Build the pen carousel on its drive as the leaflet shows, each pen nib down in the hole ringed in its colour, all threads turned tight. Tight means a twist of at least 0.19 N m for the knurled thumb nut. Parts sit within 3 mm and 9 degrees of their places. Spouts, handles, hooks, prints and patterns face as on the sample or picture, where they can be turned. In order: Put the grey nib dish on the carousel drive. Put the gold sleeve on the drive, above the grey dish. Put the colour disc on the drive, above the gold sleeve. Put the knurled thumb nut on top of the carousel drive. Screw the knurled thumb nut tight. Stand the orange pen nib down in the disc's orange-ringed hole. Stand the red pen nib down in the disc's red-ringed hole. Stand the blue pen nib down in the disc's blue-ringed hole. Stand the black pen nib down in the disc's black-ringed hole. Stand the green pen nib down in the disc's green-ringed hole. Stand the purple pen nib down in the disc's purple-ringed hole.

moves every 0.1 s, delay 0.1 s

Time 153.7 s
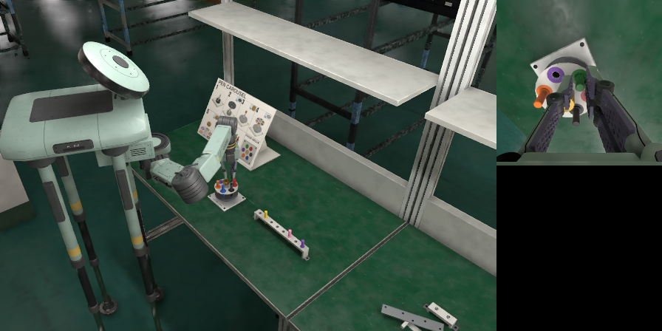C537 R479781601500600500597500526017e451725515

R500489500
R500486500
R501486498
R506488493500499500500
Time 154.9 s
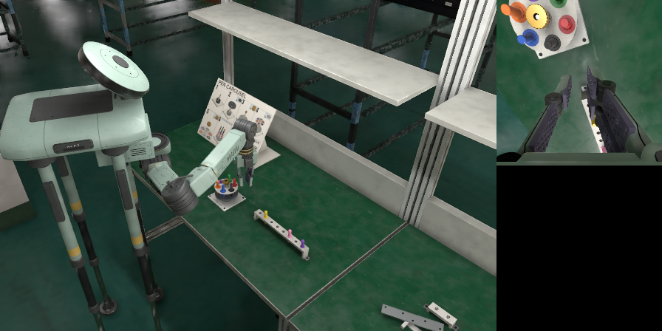C537 R497772578499600501592500539020e443730508

R534504457499493499500
R533506459499494499500e501508498
R534506458499494500500e501495502
R533505459500494500500e502493503
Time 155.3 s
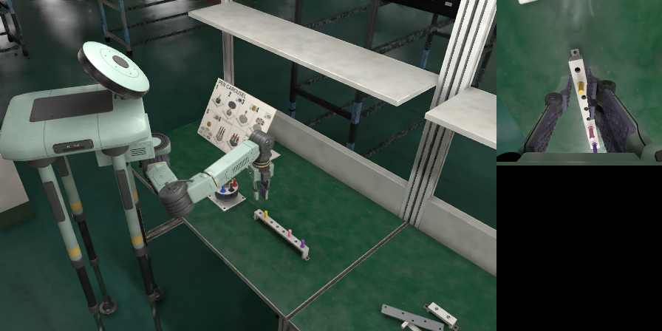C537 R512774559500600500588500548020e441733507

R533505459499494499500
R535506458499494499500
R534506459499494499500
R534505459499493499500
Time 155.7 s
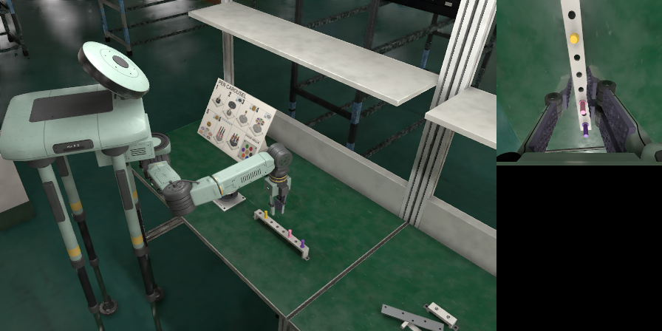C537 R527776541499600501583501555020e444732509

R533505458499493499500
R532505461499494499500
R529505465499494499500
R523504473499495499500
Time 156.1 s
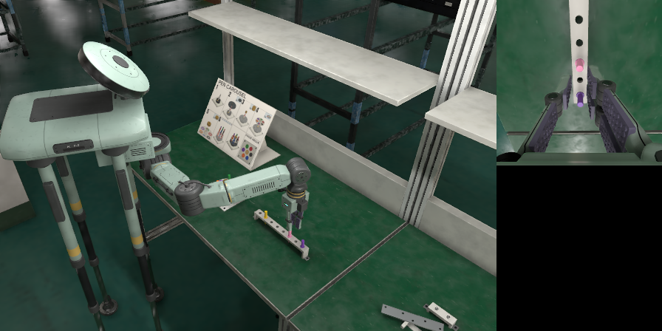C537 R541779523499600501577501563020e453735513

R516504482499496499500
R509502492
hold
hold
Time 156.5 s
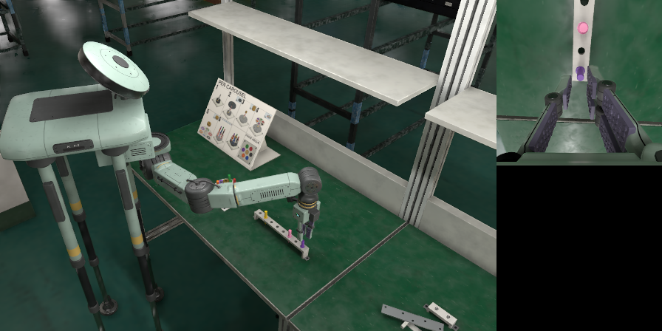C537 R548780514499600501573500568020e460737517

hold
R500504500
R500509499
R500514499
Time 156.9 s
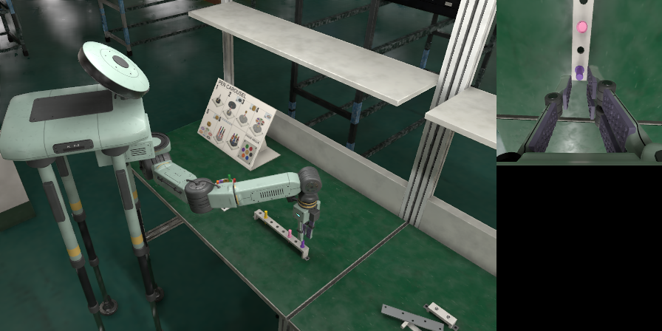C537 R548781514500600500574500568020e459737516

R500515500
R500513501
R500510501500500500487
R500506500
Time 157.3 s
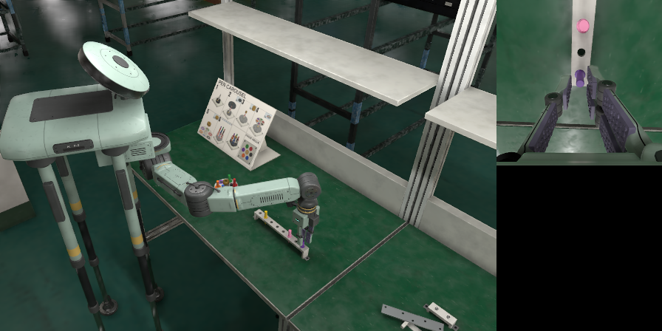C537 R548787514500600500574500568020e459740515

R500503500
R500501500
hold
hold
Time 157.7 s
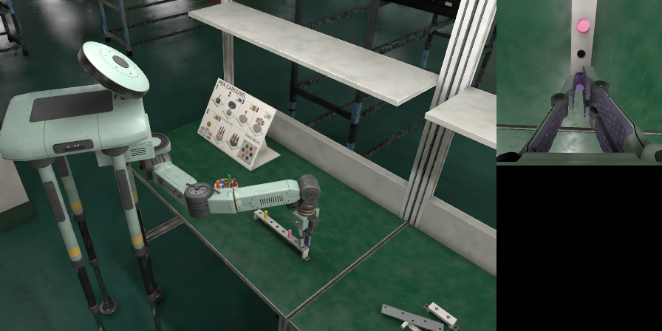C537 R548788514500600500574500568009e459740515

hold
R500500500500500500497
hold
hold
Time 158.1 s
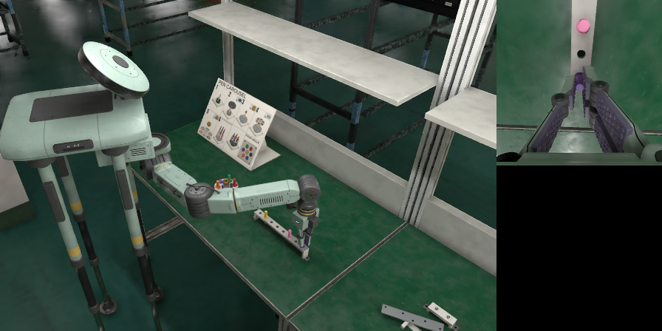C537 R548788514500600500574500568008e459740515

R500488500
R500476500
R500468501
R499466502500499500500
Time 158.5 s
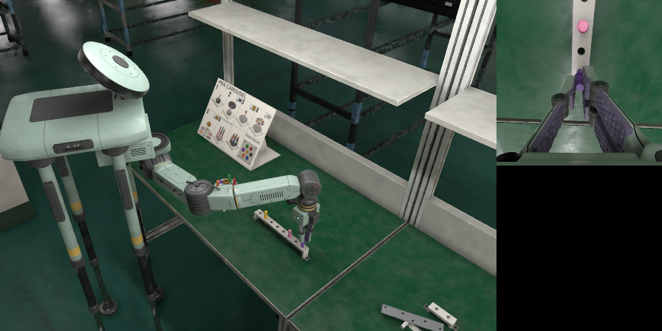C537 R548782514500600500574500568008e459738516

R494468507500498500500
R487472513500496500500
R478476523500494500500
R471480532500493500500
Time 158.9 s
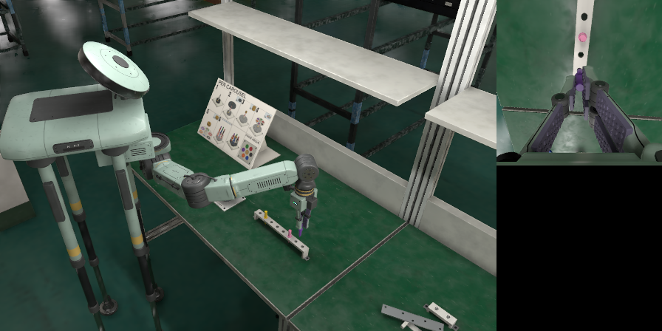C537 R544768519500600500570500571008e457731517

R465485538500493501500
R463488540501493501500
R462490542501493501500
R462492542501493501500
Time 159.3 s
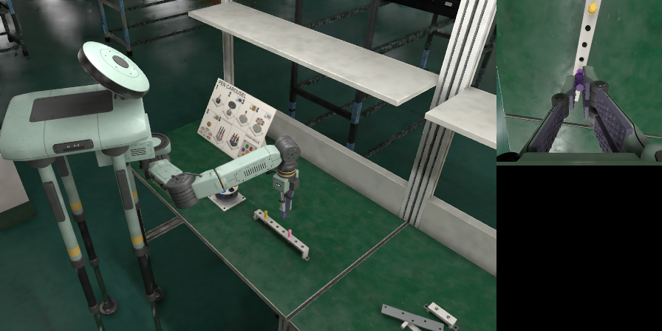C537 R529762535501600499562500578008e447727512

R463494541501493501500
R462495542501493501500
R462496542501493501500
R462496542501493501500
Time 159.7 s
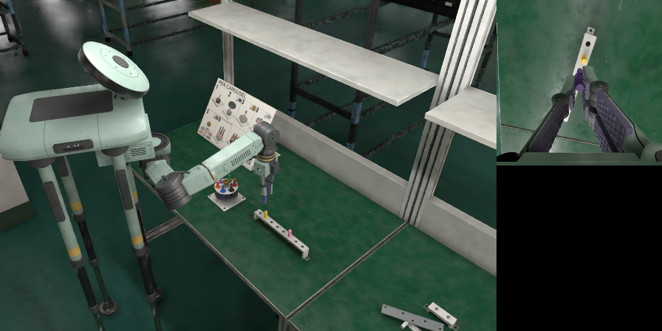C537 R512759553500600499554501584008e439725509

R463497542501492501500e492493500
R464498541501492501500e495492501
R463498542501493501500e498493502
R462499543501493501500e502492504
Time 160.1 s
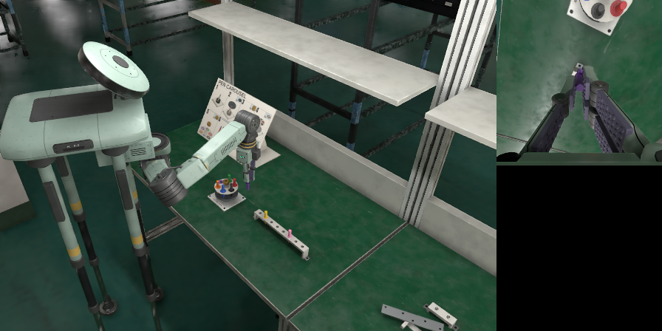C537 R496758571501600499544501590008e435722509

R462502542501493501500e504492505
R463505541501493501500e507492506
R465508539501493501500e512496506
R468510536501493501500e524507507
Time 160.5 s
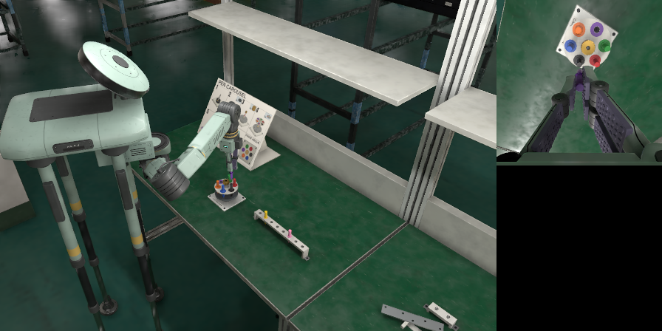C537 R480759589501600499534501594008e437718511

R476512528501494501500e525511506
R484512519501495501500
R492507509
hold
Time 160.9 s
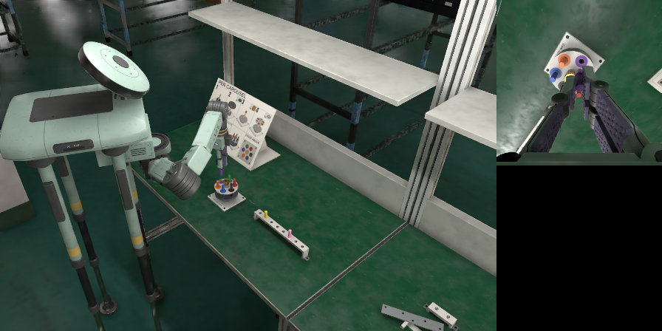C537 R470764599500600499526501597008e445719514

R500500501
R501500501501500500500
R500501501
R500506501
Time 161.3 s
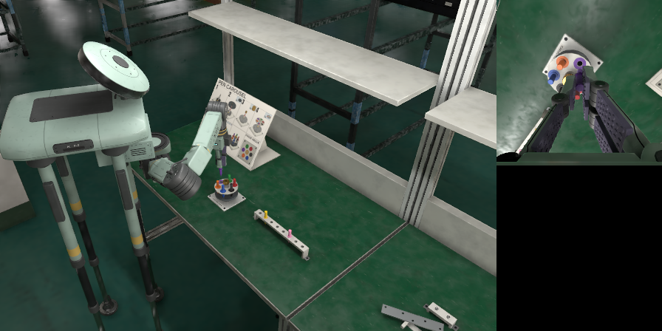C537 R470764600500600500526500597008e446720514

R500511501
R500515501
R500517500
R499518500
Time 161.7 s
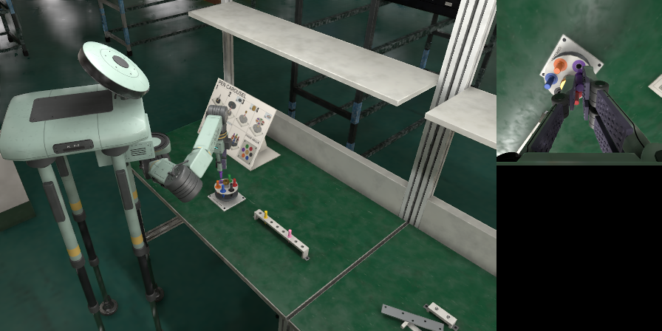C537 R470769600500600500526500597008e446722514

R500518500
R500518500
R500518500e500504498
R500515501
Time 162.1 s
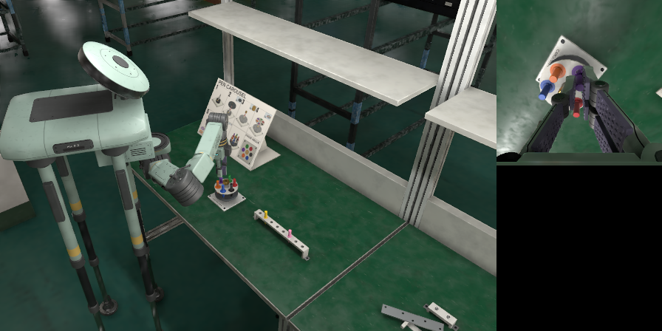C537 R470777600500600500526500597008e447725513

R500511501
R500506501
hold
hold
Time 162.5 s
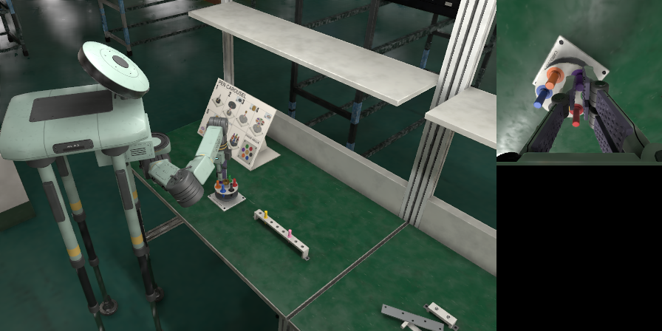C537 R470781600500600500526500596008e448726513

R500501501500500500509
hold
R500500501
hold
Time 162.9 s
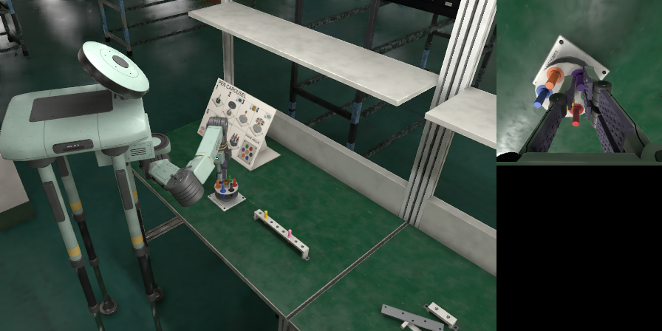C537 R470781600500600499526501596015e448725513

hold
hold
R499490500
R499479500501500500540
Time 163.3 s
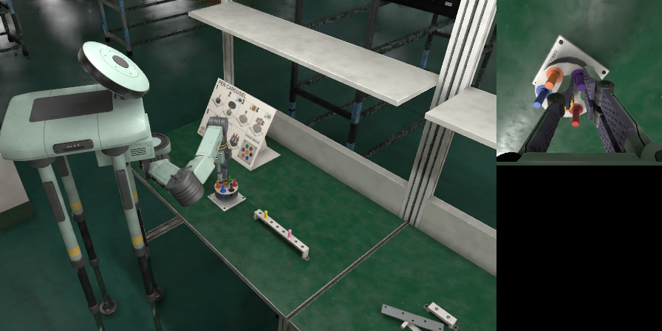C537 R470781600500600499526501596016e448725513

R498471500501500500540
R497468500500500501540
R492467499500500501540
R487468498500500500540e489487501
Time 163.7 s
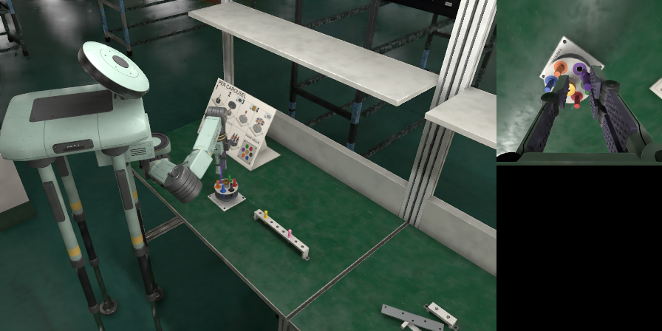C537 R469768600500600500526500597031e446722513

R487471497500500500535e489488501
R490476497e493491502
R495487499
hold
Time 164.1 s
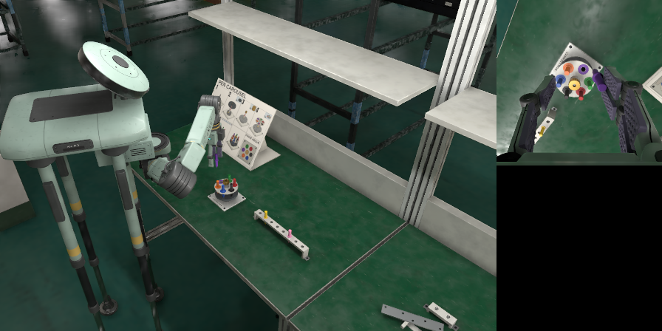C537 R464757599500600500526500597067e442718514

R500500500
hold
R500501500500500500460
R502503500500500500460
R504506500500500500460
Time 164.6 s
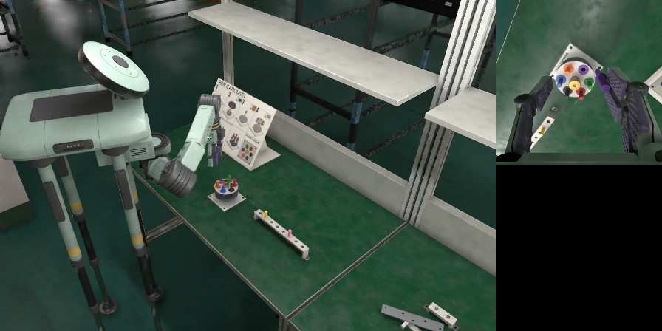C537 R464756599500600500526500597070e442717514

R505510500500500500460
R506513501500500500460
R507515501500500500460
R507515501500500500467
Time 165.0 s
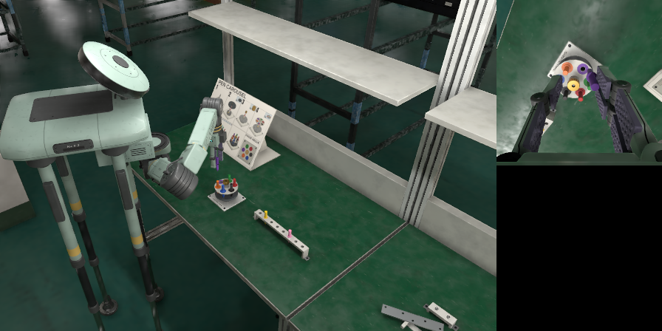C537 R466761599500600500526500597040e444719514

R506514501
R506513501
R506511500e501502500
R504508500
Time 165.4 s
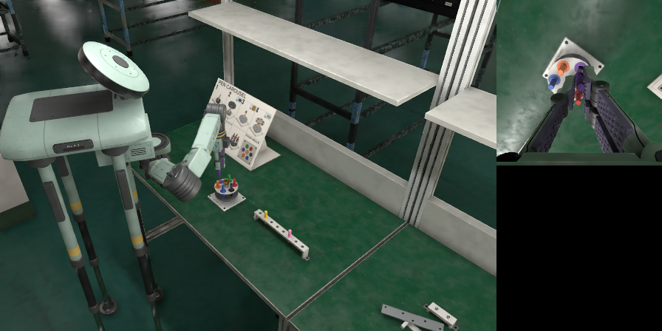C537 R469767599500600500526500597009e446722513

R502504500
R500501500500500500497
R500500500
hold
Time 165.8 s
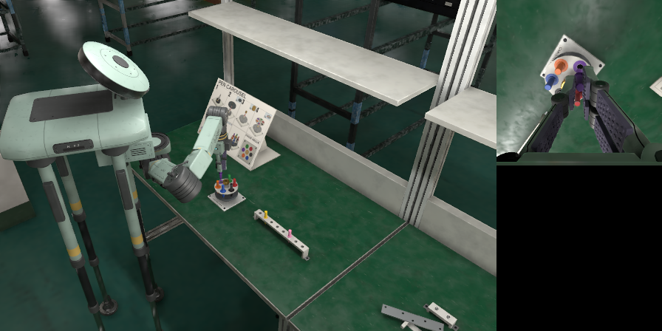C537 R470769599500600500526500597008e446722513

hold
hold
R500505501
R499510502
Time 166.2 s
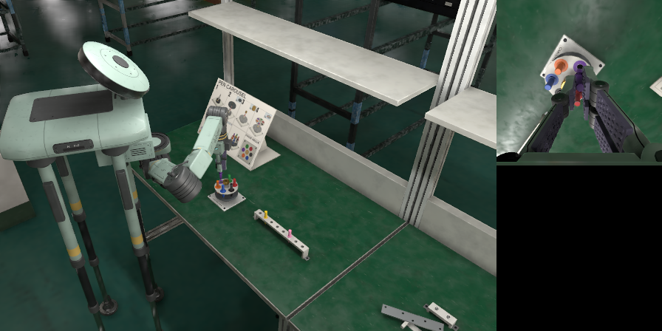C537 R470769599500600500526500596008e446722513

R500514501
R500516500
R500517500
R500516500
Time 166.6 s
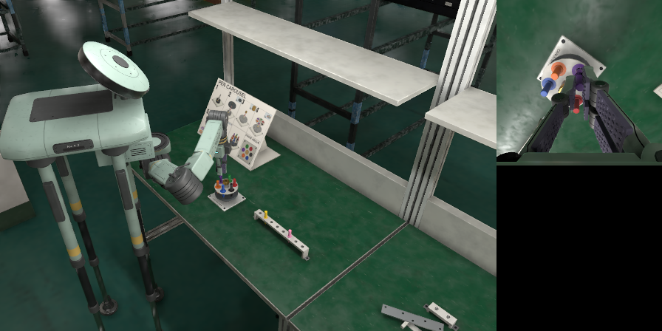C537 R470775600500600500526500597008e447724513

R500514501
R499511501
R499506500
hold
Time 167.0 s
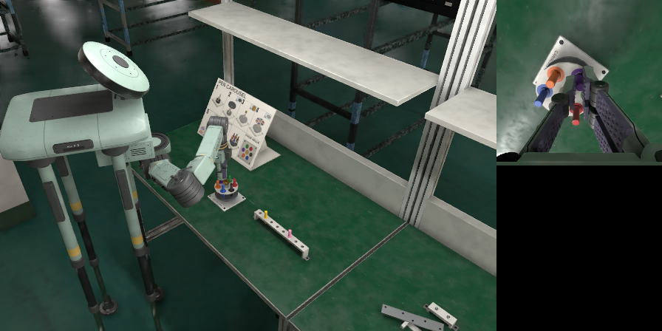C537 R470781600500600500526500596008e448726513

hold
R499500501500500500515
hold
R500500501
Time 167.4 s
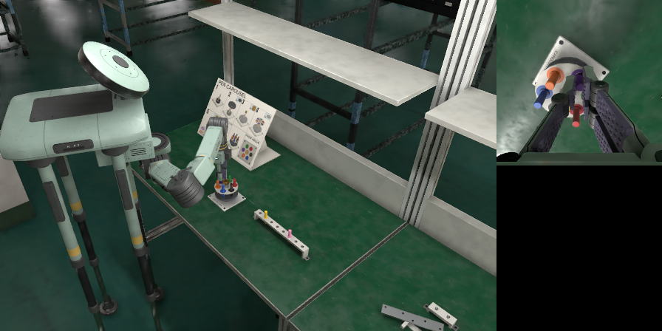C537 R470781600500600500526500596009e448726513

hold
R500500500
hold
hold
hold
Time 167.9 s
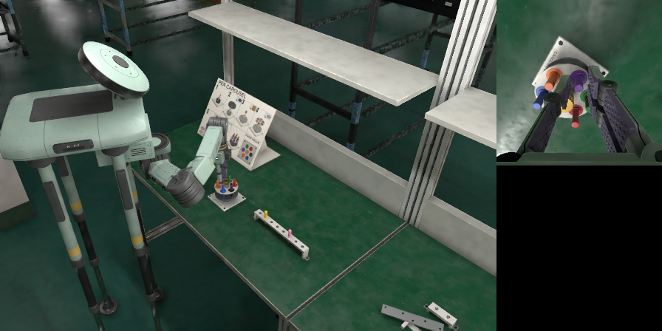C537 R470781600500600500526500596023e448726513

R501500501
R501500502
hold
R500499501
hold
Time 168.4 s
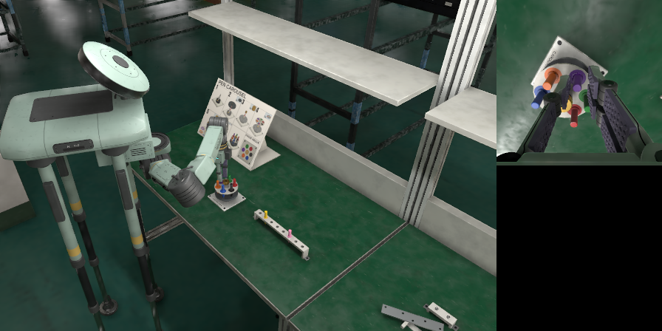C537 R470781600500600500526500596023e449726513

R500500500
hold
R500496500
R500487500e496492501
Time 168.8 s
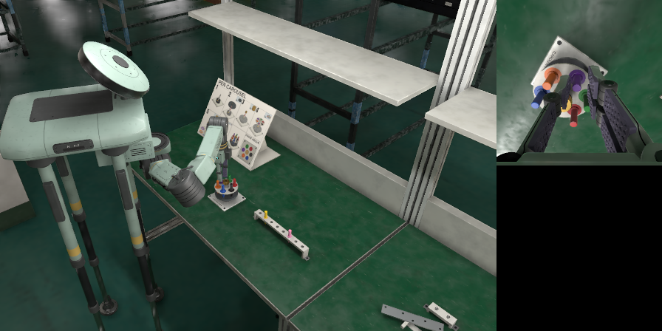C537 R470781601500600500526500596023e449726513

R500477500
R500468500
R498463500500500500540
R493463499500500500540
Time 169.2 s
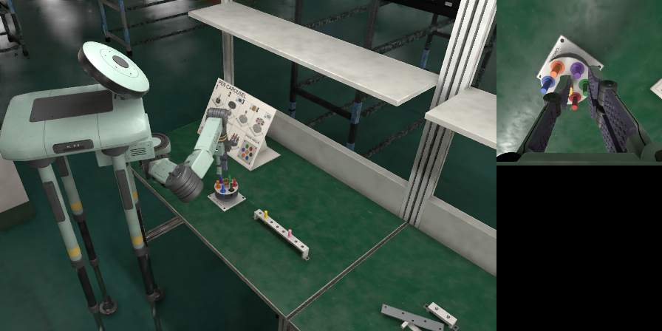C537 R470770601500600500526500596023e447722514

R489468498500500500540e491488501
R488475497500500501540e491490500
R492485498500500501536
hold
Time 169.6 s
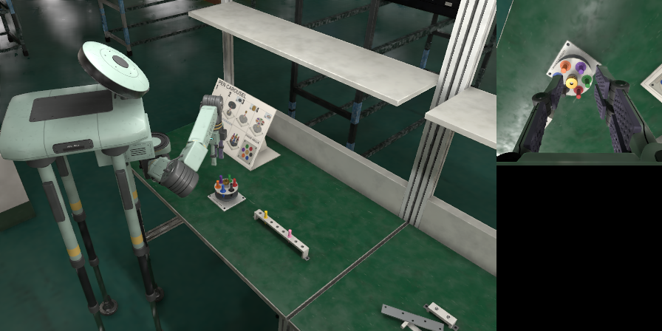C537 R466757600500600500526500596047e444717515

R499500500
hold
hold
R500500500
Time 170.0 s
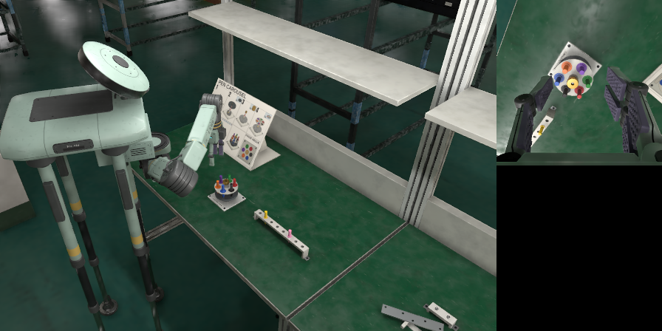C537 R465756600500600500526500596070e443717515

hold
hold
hold
hold
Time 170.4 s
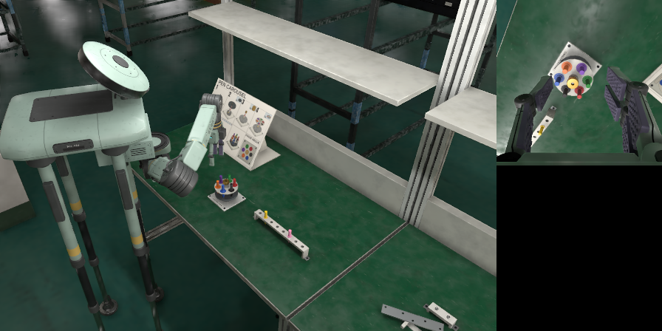C537 R465756600500600500526500596070e443717515

hold
hold
hold
hold
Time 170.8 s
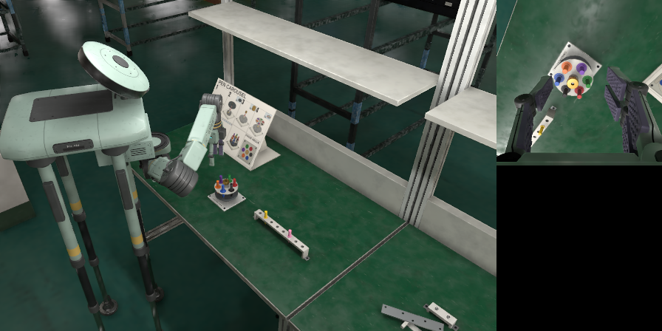C537 R465756600500600500526500596070e443717515

done
